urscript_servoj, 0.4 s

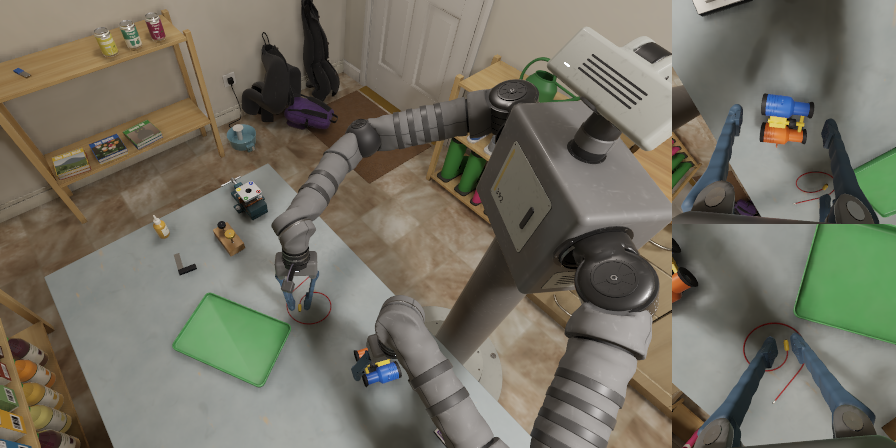R joints 70 14 -79 75 -130 91 -55, 581 43 50, 1 28 -96, 100 -6 0, 22. L joints 55 55 -67 128 -150 119 128, 389 226 68, 0 0 -100, 98 17 0, 124. Camera 550 498 1003, -8 -59 -80, -99 10 2
servoj([1.2247, 0.2379, -1.3845, 1.3108, -2.2609, 1.5880, -0.9613]) # right
rq_move(210) # right
servoj([0.9567, 0.9538, -1.1735, 2.2332, -2.6151, 2.0767, 2.2311]) # left
rq_move(0) # left

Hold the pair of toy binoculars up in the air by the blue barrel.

servoj([1.1904, 0.2282, -1.3942, 1.2814, -2.2687, 1.5470, -0.9655]) # right
servoj([0.8742, 0.9515, -1.1800, 2.1808, -2.6539, 1.9928, 2.2619]) # left
